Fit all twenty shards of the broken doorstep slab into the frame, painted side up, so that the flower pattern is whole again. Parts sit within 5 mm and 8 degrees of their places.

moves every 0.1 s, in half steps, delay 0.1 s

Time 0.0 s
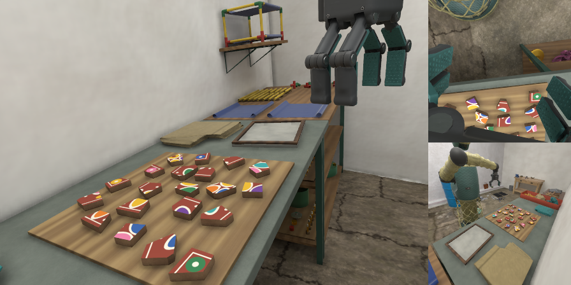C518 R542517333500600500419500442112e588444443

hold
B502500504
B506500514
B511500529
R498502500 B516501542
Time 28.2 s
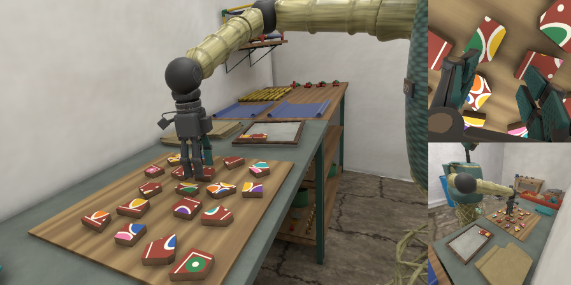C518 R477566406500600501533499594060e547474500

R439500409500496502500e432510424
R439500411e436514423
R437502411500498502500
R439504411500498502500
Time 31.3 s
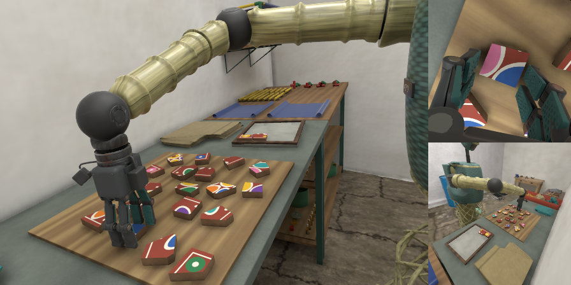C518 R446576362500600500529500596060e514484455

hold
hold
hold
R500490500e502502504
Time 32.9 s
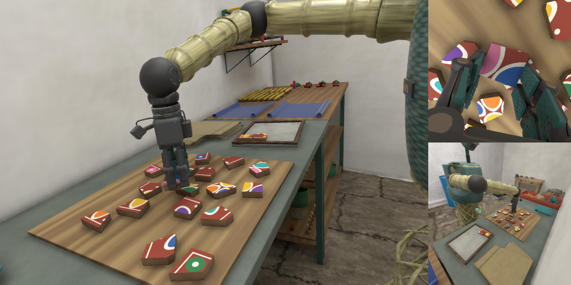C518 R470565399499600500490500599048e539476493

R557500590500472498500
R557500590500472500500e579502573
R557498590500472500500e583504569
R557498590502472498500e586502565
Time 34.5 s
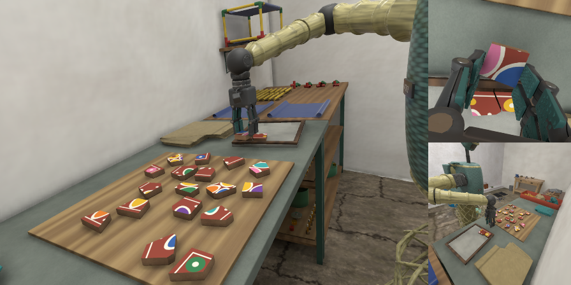C518 R519565477499600500420499559048e618482535

R555502588502472498500
R552508582502474500500
R547512573500478500500
R538514560500482498500
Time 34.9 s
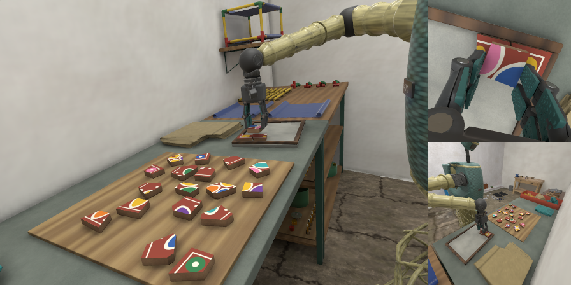C518 R532566496499600500409499542048e640486537

R529514547502486498500
R519510530502490500500
R512504517502494500500
R505500507
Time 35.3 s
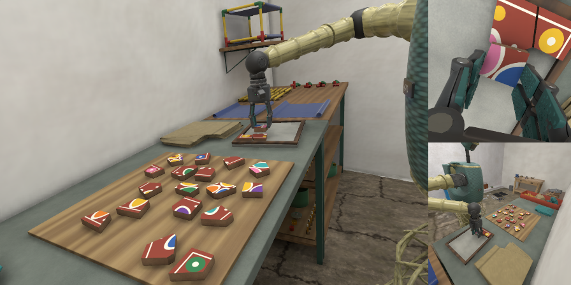C518 R538569506499600501405499533048e652490536

hold
hold
hold
hold
R498498498
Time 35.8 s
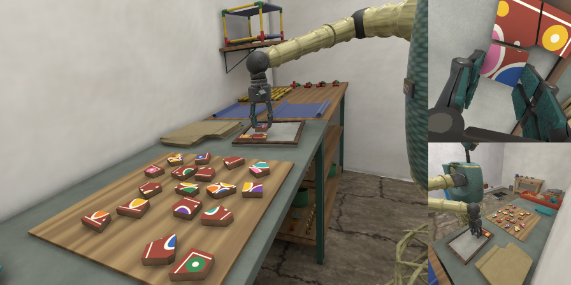C518 R538569506500600501405499533048e652490536

hold
hold
R500498498
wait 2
R500502500
R502504500
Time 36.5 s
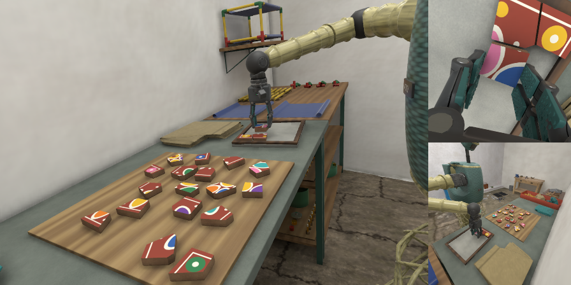C518 R538569506500600501405499533048e652490536

R502506500
R500508498
R500510498
R500510498
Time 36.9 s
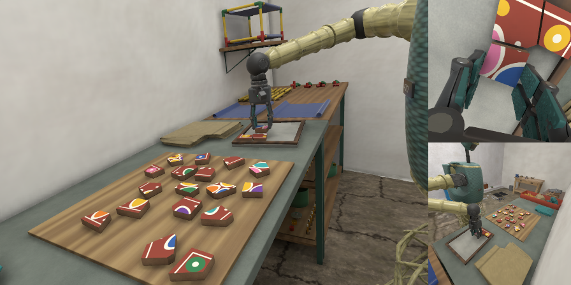C518 R538571506500600501405499533048e652490536

R500510498
R500510500
R500510500
R500508498
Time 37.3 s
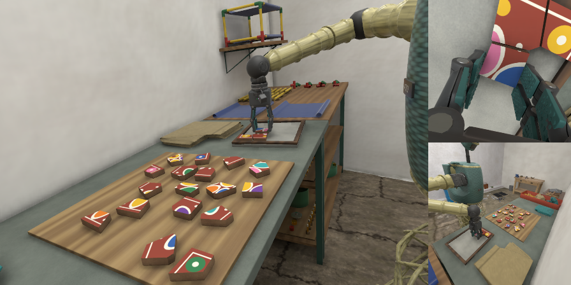C518 R538573506500600501405499533048e651490536

R500506498
R500504498
hold
hold
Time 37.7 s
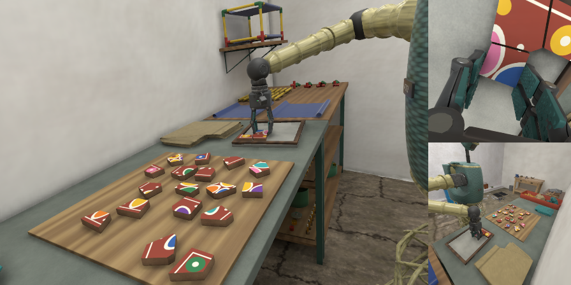C518 R538575506500600501405499533048e651491536

R500498498500498500510
R500498498500498500505
R500500500500500500500
R498500500
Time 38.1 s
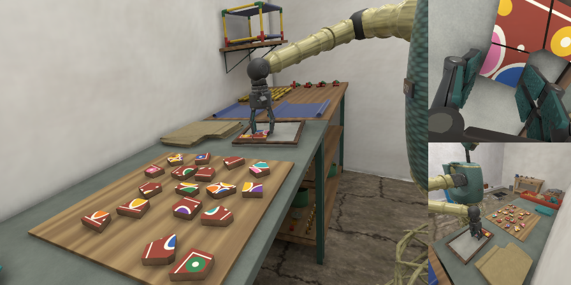C518 R538575506500600501405499532057e651491536

hold
R500498498
hold
hold
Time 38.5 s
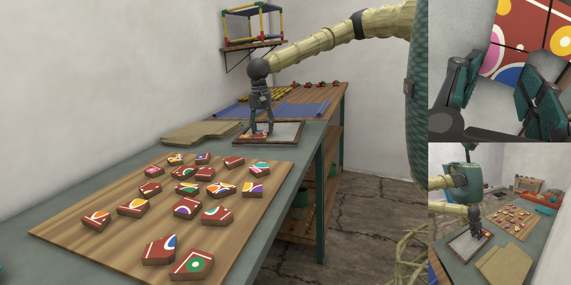C518 R538575506500600501405499532053e651490536

hold
R498492498
R498482496
R494468483500496500500
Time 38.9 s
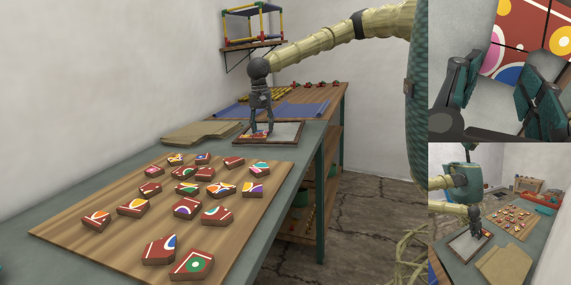C518 R538574506500600501405499532053e651490536

R485460466500490500512e484494502
R474466445500482500500
R466480426500476500500
R457490411500470500500
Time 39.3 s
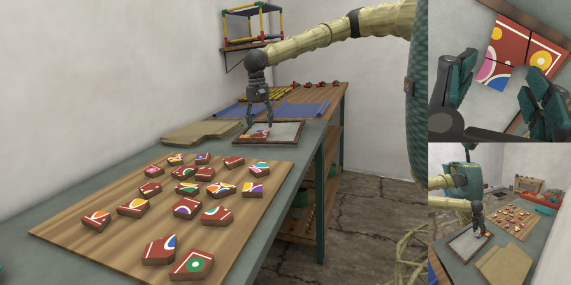C518 R533567494499600501402499520065e643487537

R454496403500468500500
R454500399500468498500
R454500399500468498500e394486491
R454500399498468500500e395488485
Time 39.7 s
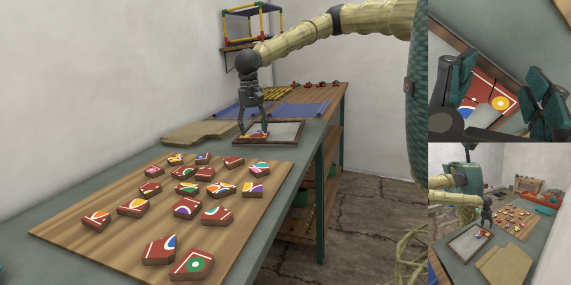C518 R524566475500600501400500498065e626483536

R454498399498468502500e397486481
R452496398500468502500
R452500398500466500500
R454500399498466500500
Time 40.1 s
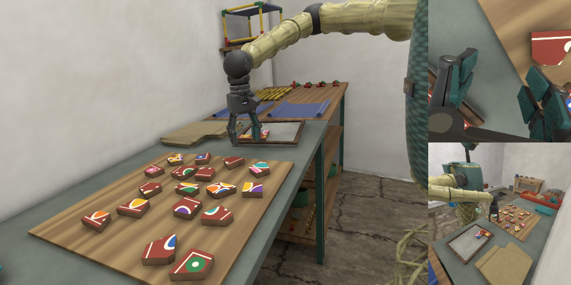C518 R513566453500600502404500473065e602480532

R454498399498468500500e398494461
R454498401498468500500e398496455
R452500400500468500500e395496447
R452502398500468502500e399498443
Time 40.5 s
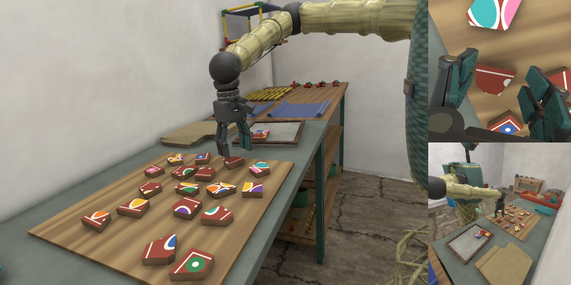C518 R502566428500600501415501447065e572477519

R454504401498468502500e406504440
R457508407498470500500e414508441
R461512415498472500500
R469516430500478502500
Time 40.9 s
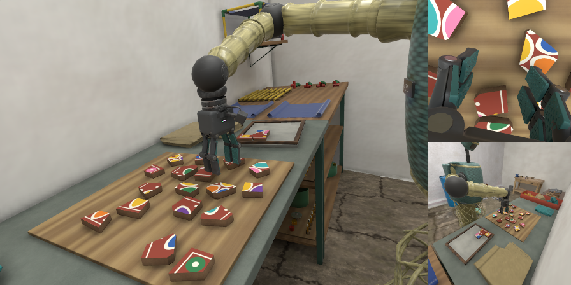C518 R493568409500600501428501431065e556478509

R477514447500482502500
R483510466498488502500
R490506479498494500500
R497502492500498500500
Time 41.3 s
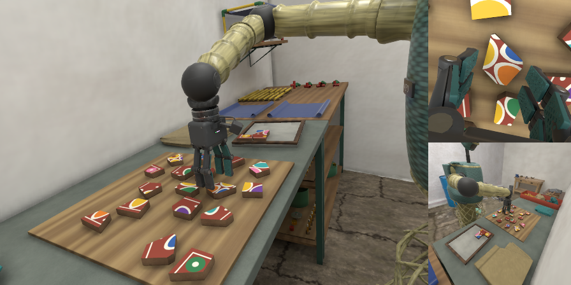C518 R488571399500600500437500423065e545479499

hold
R500500500
hold
hold
hold
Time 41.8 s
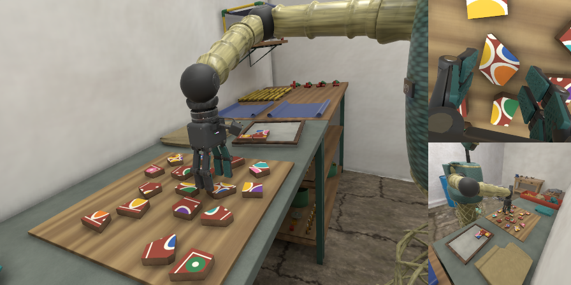C518 R488571398500600500437500422065e544479498

hold
R502500500
hold
R500500500
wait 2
R500504500
R500510502
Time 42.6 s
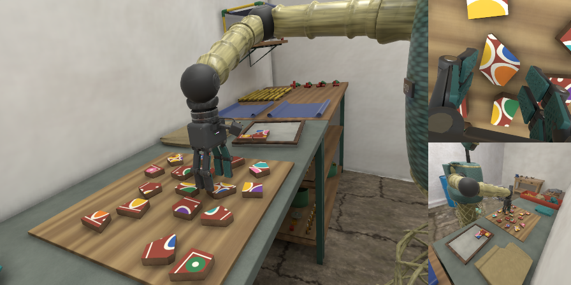C518 R488571398500600500437500422065e544479499

R500516502
R500520502500498500500
R500518500
R500512498
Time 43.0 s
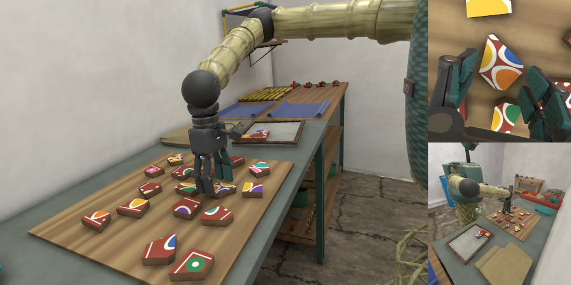C518 R488575399500600500438500422065e544481498

R500506498
hold
R500500500500500500477
hold
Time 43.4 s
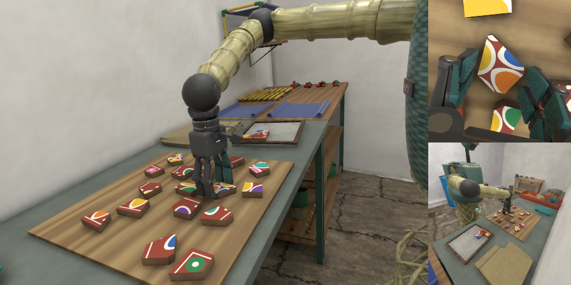C518 R488576399500600500438500422065e543482498

hold
hold
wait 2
R500490498
R500478500
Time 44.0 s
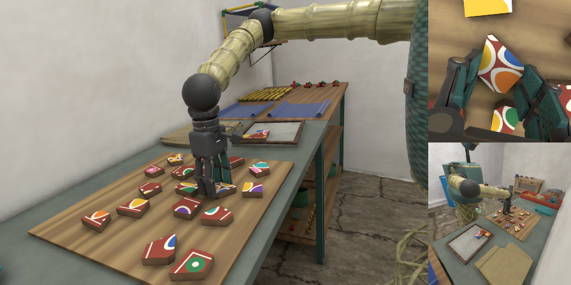C518 R488576399500600500438500422053e543481498

R505462511500502500500e517484514
R510452523500506500500e528480523
R517458544500510500500e543480535
R528472561500514500500e557484546
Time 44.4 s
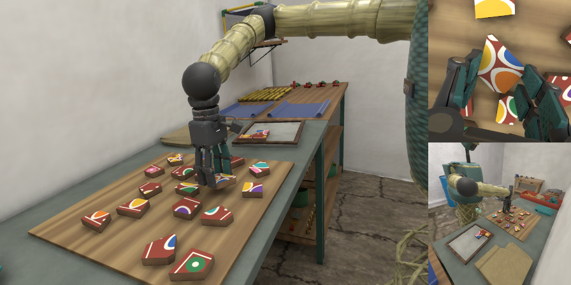C518 R489569401500600500436500423053e547478501

R536486580500518500500e574492558
R542494597500520500500e588498564
R544500601500520498500e594506564
R544500601500522498500
